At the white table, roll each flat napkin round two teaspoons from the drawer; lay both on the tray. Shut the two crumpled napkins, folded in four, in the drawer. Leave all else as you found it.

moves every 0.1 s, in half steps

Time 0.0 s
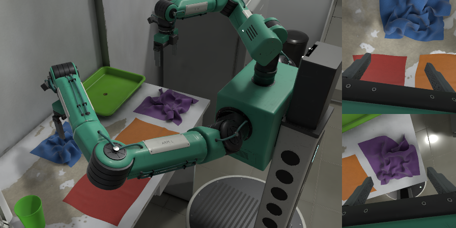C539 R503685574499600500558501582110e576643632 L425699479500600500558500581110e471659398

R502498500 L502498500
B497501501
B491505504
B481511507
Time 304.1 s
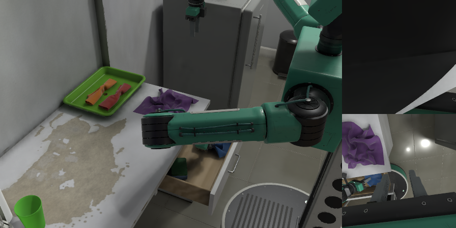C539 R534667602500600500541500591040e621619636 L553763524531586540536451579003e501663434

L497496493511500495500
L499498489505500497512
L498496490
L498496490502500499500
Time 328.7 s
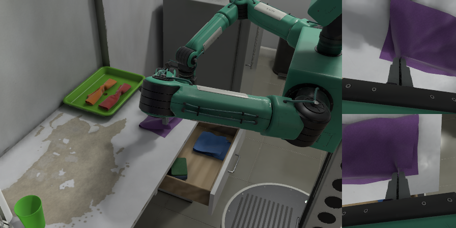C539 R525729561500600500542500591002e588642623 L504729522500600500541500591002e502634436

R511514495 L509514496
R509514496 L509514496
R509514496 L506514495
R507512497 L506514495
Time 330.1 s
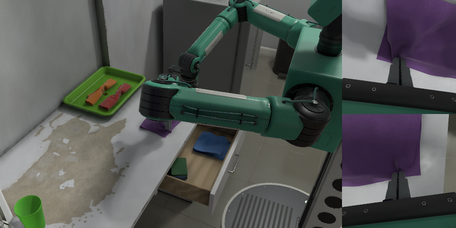C539 R527734560500600500542500591002e587646623 L507734521500600500541500591002e501637437

R504504498 L508506494
R504504498 L505506497e500502504
R502506499 L502506499e500502504
R502506499 L502504499e500502504
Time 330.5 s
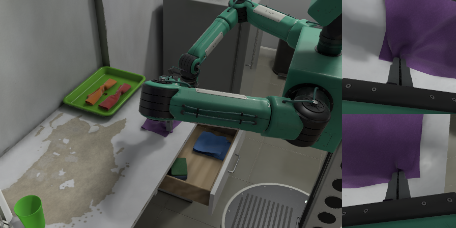C539 R528736560500600500542500591002e587646623 L508736520500600500541500591002e501637437

R502504499500500500507 L501504497500500500510
R503500501 L500502496500500500507
R504500505501500502509 L499500494500500500508
R504498505 L499498494
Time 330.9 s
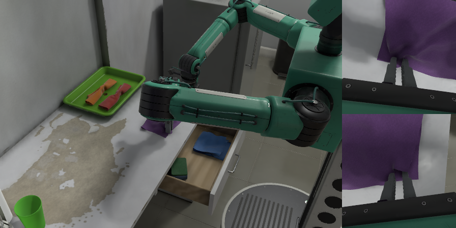C539 R528736560500600500542500591014e588647623 L508737519500600500541500591014e501638437

R505498506500500500505 L498498492500500500505
R505498506 L498498492
R505498506500500500505 L498498492500500500505
R504498505 L498498492
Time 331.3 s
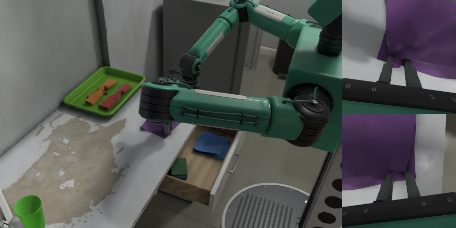C539 R529736562500600500542500591024e589646624 L507737518500600500541500591024e501638435

R504498505500500500505 L498498492500500500505
R504498505 L498498492
R504498505500500500505 L499500494500500500505
R504498505e500492500 L498500496
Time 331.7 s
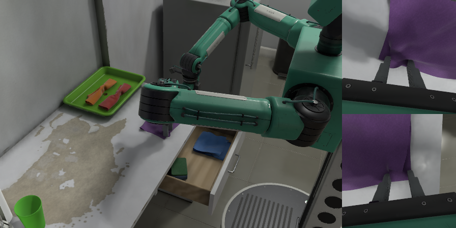C539 R529736563500600500542500591034e590646625 L506737517500600500541500591033e501638434

Re500494500 L498498496
R503498501
R502498499
L502496499
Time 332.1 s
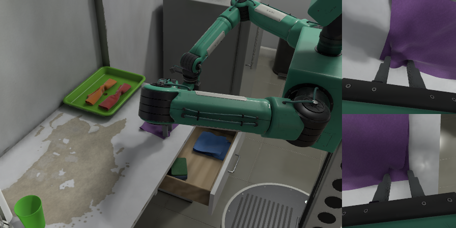C539 R529736563500600500542500591034e590645625 L506736516500600500541500591033e501638433

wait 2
L502498499
hold
R502494499 L502494499
R503490501 L502492499
R503486501 L501486497
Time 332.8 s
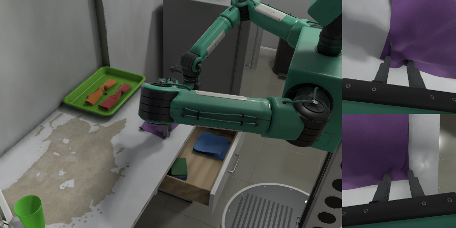C539 R529735564500600500542500591034e590645625 L506736516500600500541500591034e501637433

R502482499 L500480496
R497470499 L497470493
R493458499 L493460490
R490444498 L489444485e505470478
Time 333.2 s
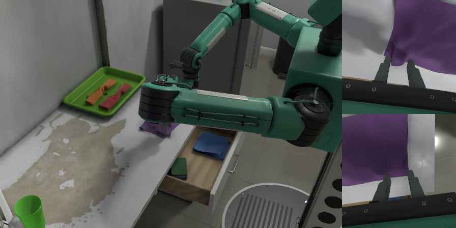C539 R529730564500600500542500591034e591642626 L505730515500600500541500591034e501634430

R488438497 L486438480e507464472
R490458498 L490456487
R496482500
R500498500 L500498500
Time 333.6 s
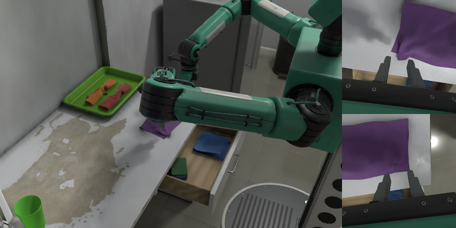C539 R527721563500600500542500591034e591638625 L503721512500600500541499591034e503629426

hold
hold
hold
R486500484500502500506 L493484475501510502504
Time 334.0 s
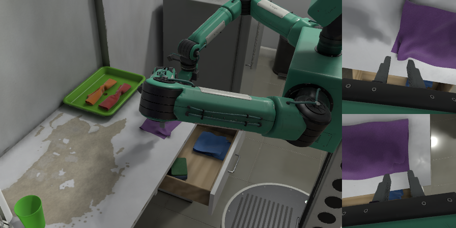C539 R527721563500600500542500591034e591638625 L503722513500600500541500591034e503629427

R469502470500504500512 L482468451501518502507
R461502463 L477462440503524501500
R464504464502504499506 L480464443503524501503
R466506469501506502500 L485464448501524502500e512488444
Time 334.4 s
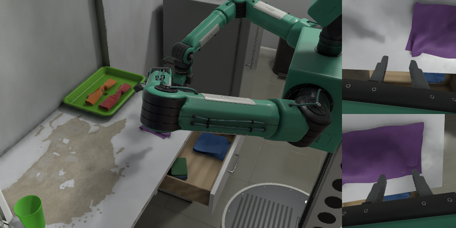C539 R519722557501600500544500590052e583640619 L499715502499600502555499584044e505627413

R469508470501506502506 L487464453501524502503e513486452
R472508473 L490468458501524502500
R474510472500504500500 L491470460501524502504
R475512474 L494470468501524502500
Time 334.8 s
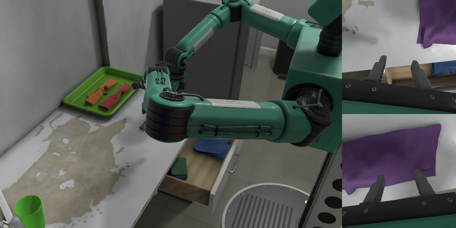C539 R513724551500600500547499588058e577642613 L496708492498600503569499573051e508625402

R476518476 L497472475501524502500
R477522478e473514470 L501472482506526504500
R479524479 L503474488513528505503
R485524483 L506474489516530506500
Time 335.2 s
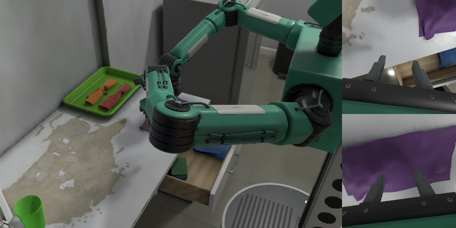C539 R508728546500600500548499588058e572644607 L496703489497600507580498560054e511625394

R492524488 L506476489517532508500
R496520495 L507476492517532508500e519508454
R500518500 L509476491519530507503
R503514501 L510476493518530505500
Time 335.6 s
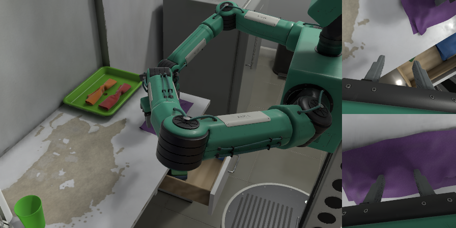C539 R506734544500600500548499588058e570647605 L497698486495597522593496537057e516627383

R503512501 L510480493518530505500
R501508502 L509482496516530506500
R503506501 L509482496517532508503
R503504501 L509482500519532507500
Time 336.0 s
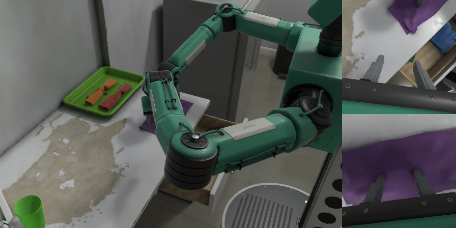C539 R506736544500600500548500588058e570649605 L498694485497594535599498515060e520631375

R503504501500500500496 L507484501518530505500
L506486504521526502500
R503500501500500500496 L505486506522522496500e512516479
R503500501500500500496 L506486508523520494500
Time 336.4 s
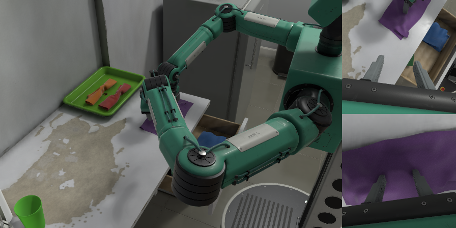C539 R506737544500600500548500588054e570649605 L499692485502588547600499497060e523636369

L509486509523522494500
R503500501500500500496 L509488511524522495500
L509488511524520495500
R504500500500500500496 L509488511523520494500
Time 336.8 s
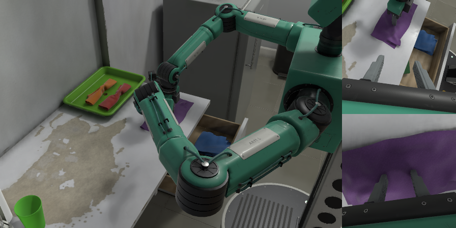C539 R506737544500600500548500588047e570649605 L500689487514579560598497481060e525640366

L510486513523520494500
R503500501500500500496 L510488513522520494500
L510490513522520496500
R503500501500500500496 L510490513524522495500
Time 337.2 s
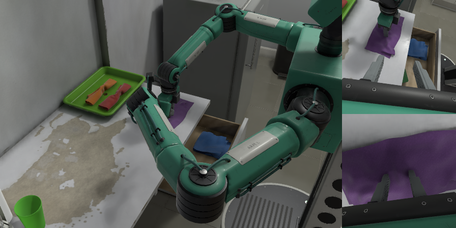C539 R506737544500600500548500588039e570649605 L502687490528566570593498464060e525645366

L512492512523520494500
R503500501500500500496 L511494510521516493500
L510494513517510490500
R503500501500500500496 L510494513517508490500
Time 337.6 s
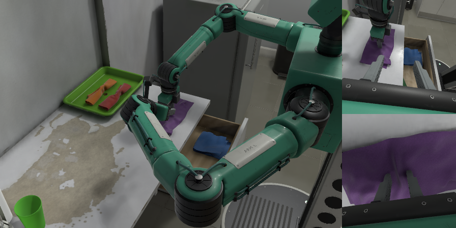C539 R506737544500600500548500588031e570649605 L504686492540553575589499453060e523650367

L511496515517508490500e490512511
R503500501502500499496 L511496515517508490500e491516513
L512496517517508490500e491528513
R503500501500500500496 L512498517517508488500e490540516
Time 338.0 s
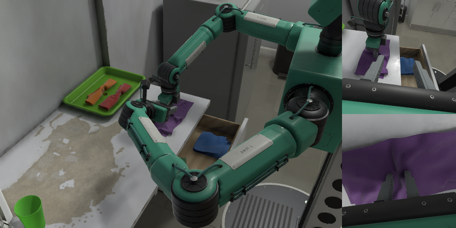C539 R507737544500600500548500588023e570649605 L505685495547541578586499449060e522654369

L512498517517508488500e490546518
R503500501500500500496 L513498518517508490500e492548517
L513500518517506490500e495552518
R503500501500500500496 L513500518516508491500e494552520
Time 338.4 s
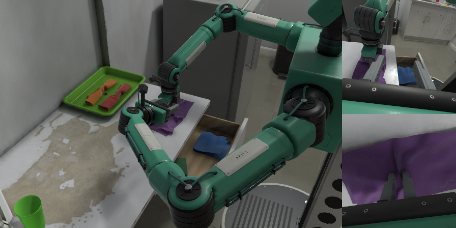C539 R507737544500600500548500588015e570649605 L508685499555526580582499443060e521663372

L512500517516508491500e493546523
R503500501500500500497 L509500511510504493500e496532515
hold
R503500501500500500497
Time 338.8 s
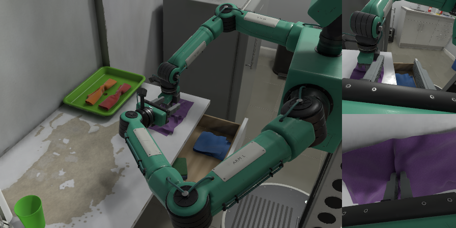C539 R507737544500600500548500588007e570649605 L509686501559517579580500440060e520670374

hold
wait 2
L503498503
hold
L503498503
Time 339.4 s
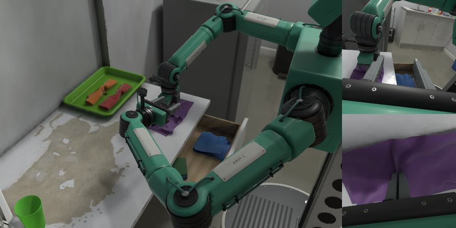C539 R507737544500600500548500588002e570649605 L509686501559517579580500441060e520670374

hold
hold
R500492500
R500482500
R501474502
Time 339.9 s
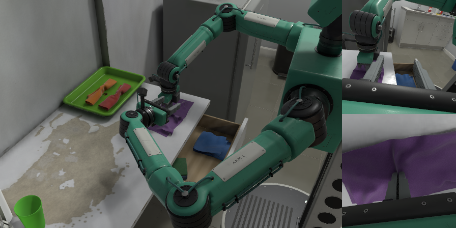C539 R506735544500600500548500588002e570648605 L509686501559517579580500441060e520670374

R503470501
R503466501
R503462501
R503456501
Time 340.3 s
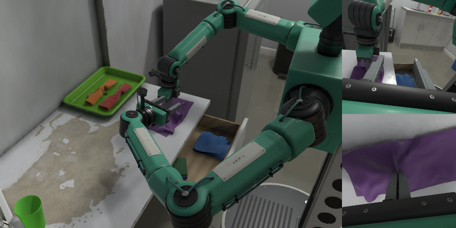C539 R506729544500600500548500588002e571645606 L509685501559517579580500441060e520670374

R504452498
R505448497
R505448497
R504448498e504468498
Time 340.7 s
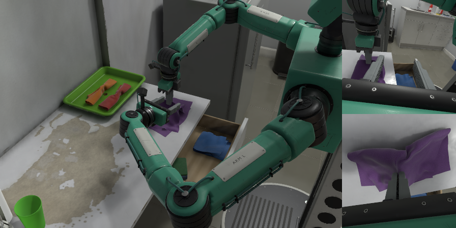C539 R507719543500600500548500588002e572640607 L509686501559517579580500441060e520670374

R506448499
R506448499500494500500
R507448497500488500500
R507448497500486500500
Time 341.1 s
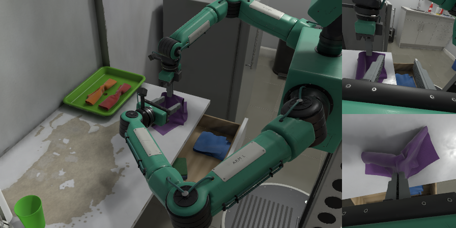C539 R508708543500600500544500590002e573633607 L509686501559517579580500441060e520670374

R511446495500486500500
R513446494500486500500
R513450494500486500500
R512454492500486500500
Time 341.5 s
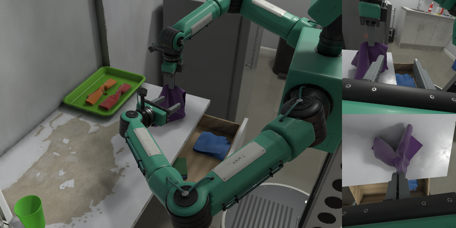C539 R510697542500600500534500594002e575628607 L509686501559517579580500441060e520670374

R512460492500484500500
R515466493500480500500
R516470492500476500500
R517472490500474500500
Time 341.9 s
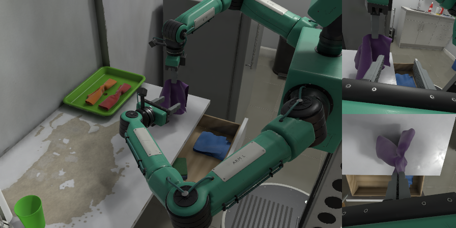C539 R512691540500600500523500597002e576625608 L509686501559517579580500441060e520670374

R517472490500474500500
R519474489499474498500e504486500
R521476488499472498500
R520478486500472500500
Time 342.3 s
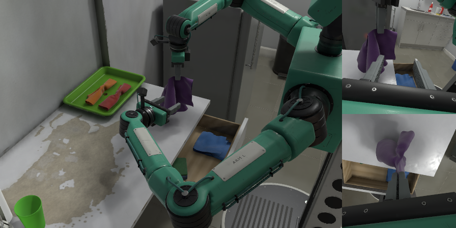C539 R516685538500600500501500600002e577622608 L509685501559517579580500441060e520670374

R520478486500474500500
R519480489500474500500
R519484489498472501500
R519486489498472501500
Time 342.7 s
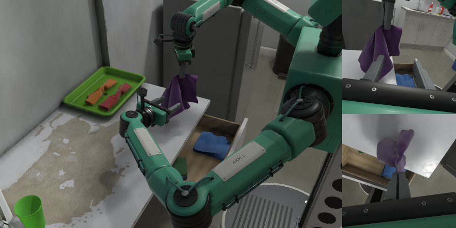C539 R519681535500600500481500598002e578621608 L509686501559517579580500441060e520670374

R519488489500474500500
R517490490500476500500
R516492491500476500500
R514492492500476500500
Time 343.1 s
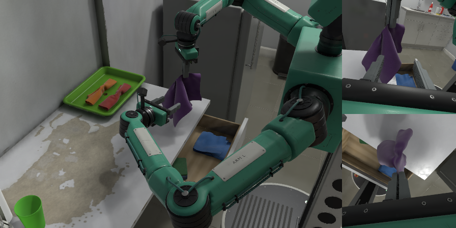C539 R522679533500600500464500593002e578621608 L509686501559517579580500441060e520670374

R516492491500476500500
R516494491500476500500
R514494492500476500500e498498496
R514494492500476500500
